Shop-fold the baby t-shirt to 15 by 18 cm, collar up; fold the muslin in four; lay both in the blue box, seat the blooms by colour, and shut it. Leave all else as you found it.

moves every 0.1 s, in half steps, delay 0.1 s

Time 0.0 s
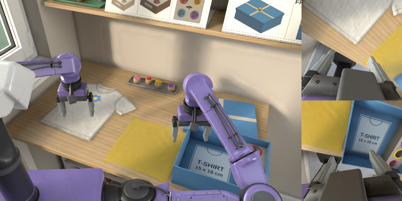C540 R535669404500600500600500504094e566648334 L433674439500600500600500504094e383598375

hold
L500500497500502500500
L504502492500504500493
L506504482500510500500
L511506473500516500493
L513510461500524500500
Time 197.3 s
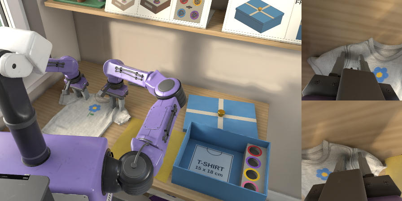C540 R464709488500600500590500457035e517638426 L420708508511597523590499457036e369622433

R507502531 L503502529
R506502526 L503502526
R505502522 L502502522
R503504516 L503502516
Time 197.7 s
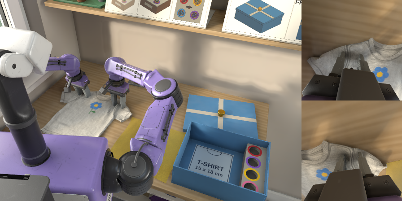C540 R465709492500600500590500457035e515639427 L420708512511597523590500457036e370625434

R503502513 L502500512
R502498509 L501496507
R501492504 L500492503
R500482503e502498499 L500482500
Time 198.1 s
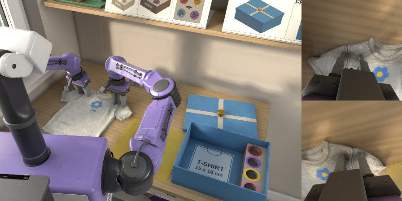C540 R465709494500600500590500457035e514640427 L421708513511597523590500457036e371626434

R500472500 L500474500
R500462500 L499466498
R500458500 L499462498
R500460500 L499464498
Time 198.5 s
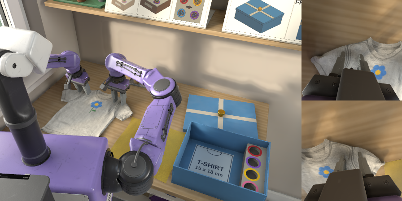C540 R465704494500600500590500457035e514638427 L420703513511597523590500457036e371624433

R500464500 L500468497
R500472500 L501476492
R500478503500498500503 L501480486
R502480506 L501486473498500501500e487480490
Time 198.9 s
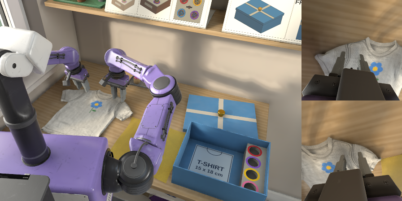C540 R465700494500600500590500457035e514636426 L420699513511597523590500457036e370622433

R503482510 L503488462497500503500
R503484513500498500500 L504488445495500504500
R504484515 L505488434493500503500
R504486515500496500500 L507488420493498503500
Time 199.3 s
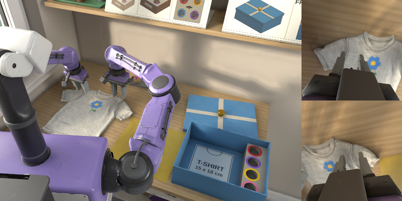C540 R466697496500600500591500458038e513635426 L421698507510597522590500457036e368619431

R505488516 L508490411490498503500
R504490515500496500500 L507490401490498503500
R504492515 L508492396488498504500e487452464
R502494512 L507492391488498504500e487454462
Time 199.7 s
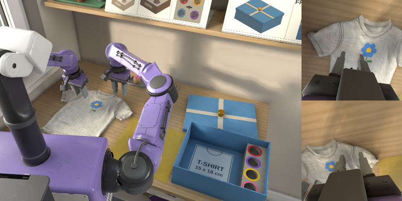C540 R466695498500600500592500460038e511635427 L422696492508598517591500458036e366609424

R502494509500498500500 L509492387487498506500e488456460
L509492384487500506500e493456459
L508492383487500506500e494458458
L509494384487500506500e497460458
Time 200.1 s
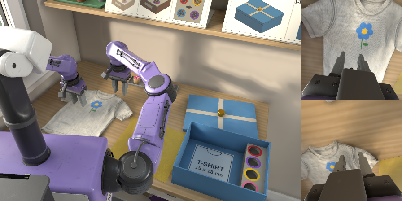C540 R467694499500600500592500460038e510635427 L423695475506599511591500459036e365602418

L509494387489498506500e498464460
L508496393489498506500
L509496397489498506500
L508496406488498504500
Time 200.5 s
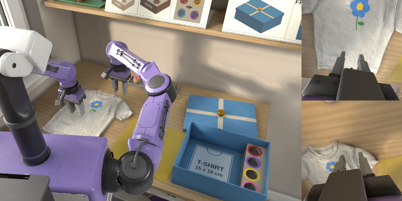C540 R467694499500600500592500460038e510635427 L424694461503600507591500460036e365598414

L508496414490500503500
L505496427491500502500
L504498438493500503500
L502498452
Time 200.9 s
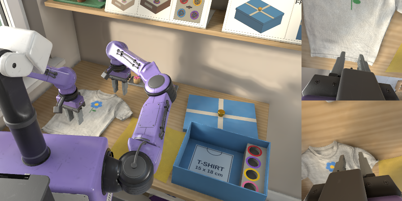C540 R467694499500600500592500460038e510635427 L425693447501600502592500460036e365594408

L504498466
L502498480
hold
hold
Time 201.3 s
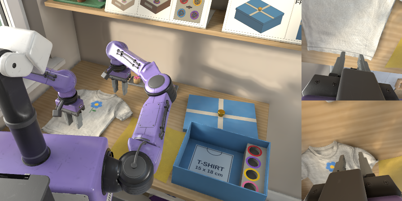C540 R467694499500600500592500460038e510635427 L426693443500600501592500460036e365593406

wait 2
R498502501 L502502499
R497504503 L505506496500500500503
R493510503 L509512492
R490514503 L513518487
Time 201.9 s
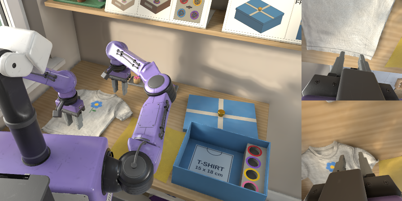C540 R466695499500600500592500460038e509636428 L426694442500600501592500460039e366593406

R485520504e489516506 L517522483
R484524505500500500503e486520509 L520526481
R482526507 L522528480
R482528507 L523532481
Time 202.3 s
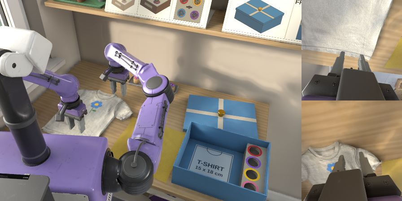C540 R464698500500600500592500460041e507638429 L429697440500600500592500460039e369593407

R481528505 L522532482
R483528504 L519532482
R488526504 L514530486e519510513
R491526502 L511528488e514510514
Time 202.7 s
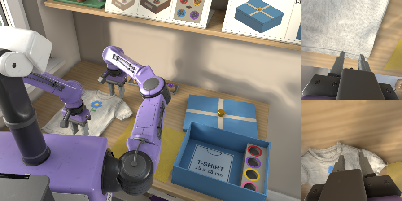C540 R462702501500600500592500460041e505640430 L432702437500600501592500460039e374594408

R494524502 L508524494e511510514
R496522501 L503522497e510508510
R498520501 L502522499e509508508
R500520500 L500522500e509508508
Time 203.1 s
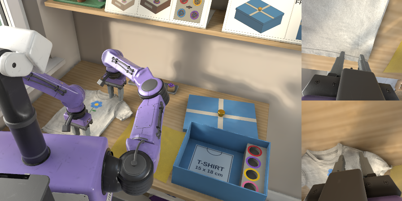C540 R461706501500600500592500461041e504642430 L433706437500600500592500460039e375595410

R500520500 L500520500e509508508
R500518500 L500518500e508506507
R502514499 L500514500e507504505
R502510499500500500497 L500510500e505504503
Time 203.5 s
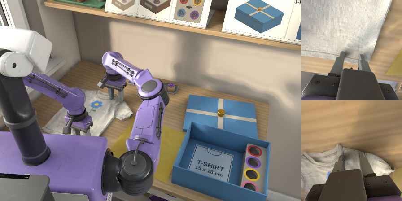C540 R461708501500600500592500461041e504643430 L433708437500600500592500460039e377596411

R500506500500500500509 Le504502502
hold
hold
hold
hold
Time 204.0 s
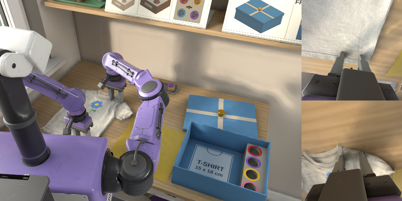C540 R461709501500600500592500461039e504643430 L433709437500600501592500460039e377596411

hold
R500504500500500500496 L500504500500500500496
hold
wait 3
R500504500500500500496 L500504500498500501496
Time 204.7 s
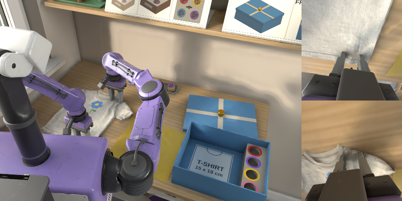C540 R461709501500600500592500461036e504643430 L433709437500600501592500460036e377596411

hold
hold
hold
hold
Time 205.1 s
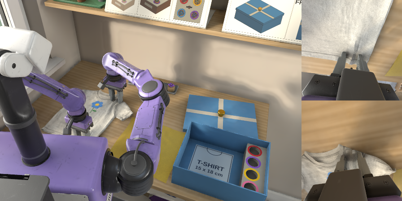C540 R461709501500600500592500461032e505643430 L433709437500600500592500460032e377597411

R500504500499500498496 L500504500500500500496
hold
hold
hold
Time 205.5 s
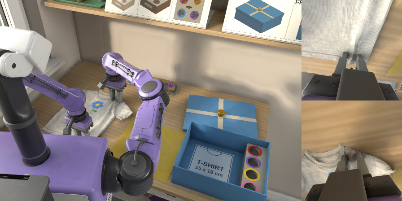C540 R461709501500600500592500461028e504643430 L433709437500600500592500460028e377597411

hold
R500504500500500500496 L500504500500500500496
hold
hold
hold
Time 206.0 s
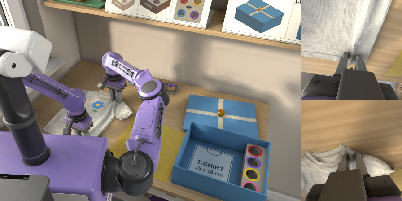C540 R461709501500600500592500461024e504643430 L433709436500600500592500460024e377597411

R501504502500500500496 L498504501500500500496
hold
R501504502500500500495 L498504501500500500495
hold
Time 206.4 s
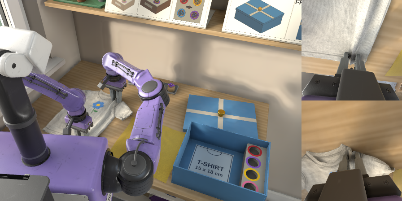C540 R461709501500600500592500461015e504643430 L433709437500600501592500460016e377597411

R500504500500500500496 L500506500498500501496
hold
R500504500500500500497 L499504498498500501497
hold
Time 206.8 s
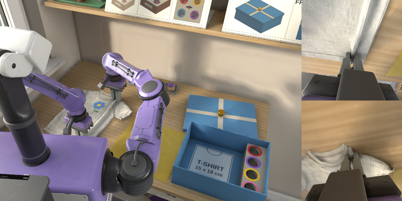C540 R461709501500600501592500461008e505643430 L433709437500600500592500460009e377597411

hold
R500504500499500498495 L500504500500500500495
hold
hold
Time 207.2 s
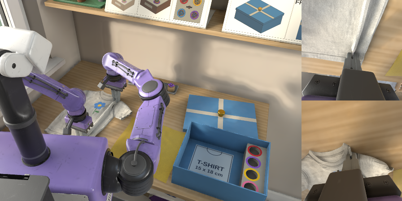C540 R461709501500600500592500461004e505643430 L433709436500600500592500460004e377597411

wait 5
R498502501 L498502501
R498500501 L498500501
R498494501 L497496500
R497490503 L496490501
R497484503 L496484501
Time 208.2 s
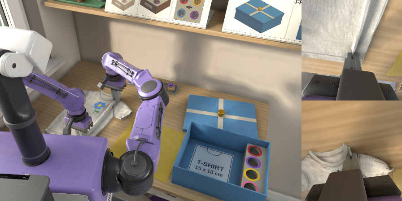C540 R461708501501600500592499461004e504643430 L433708437500600500592500460004e376596411

R494480502 L496480501
R493476503 L494476502
R490472503503500500500 L490474503
R484470505506500498500 L483470508
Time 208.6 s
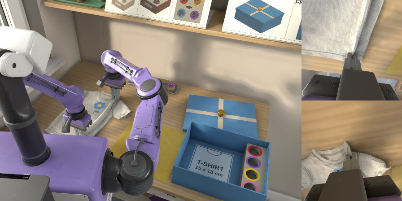C540 R460705502501600500592499461004e503642430 L432705437500600500592500460004e374595410

R478466508510500497500 L479466509
R473462511512500496500 L473462511
R469460515513500494500e477484498 L469458512
R467456516515500493500e473482499 L464458513
